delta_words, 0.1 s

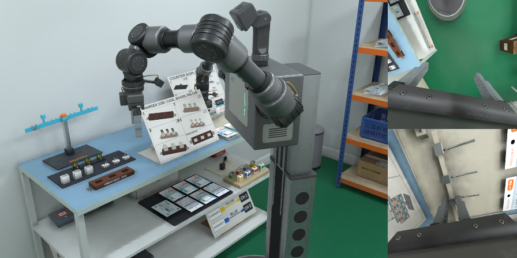R 41 859 2300, 1 100 0, 69 -1 -72, 20. L -191 471 1195, 0 100 0, 23 0 -97, 110. Base. Camera 1703, -1 38 93, 100 2 0

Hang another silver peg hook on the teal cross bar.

R right 1 up 1 near 1 tipaway 0 close 20 L near 1 B500500500
